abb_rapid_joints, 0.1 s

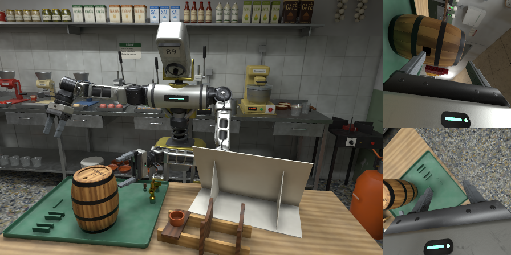R joints 84 99 -69 122 -103 84 50, 373 -473 1085, 41 -22 -88, -47 -88 0, 75. L joints 35 4 -83 95 -51 -55 -6, 442 -167 960, 87 -50 0, 0 0 100, 99. Torso joints 443. Base. Camera 1258 176 1403, -95 -8 -29, -9 100 2
T_ROB_R: MoveAbsJ [83.8,99.5,-69.1,121.6,-103.1,84.1,50.2], vmax, fine, tool0;
T_ROB_R: g_MoveTo 74.8;
T_ROB_L: MoveAbsJ [35.4,4.0,-83.2,94.8,-51.0,-55.2,-5.6], vmax, fine, tool0;
T_ROB_L: g_MoveTo 99.0;
Set_torso [442.6];
Set_base [0.0,0.0,0.0];

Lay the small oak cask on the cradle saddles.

T_ROB_L: MoveAbsJ [35.7,3.7,-83.0,94.1,-50.7,-54.8,-5.5], vmax, fine, tool0;
Set_base [-0.2,0.0,0.0];
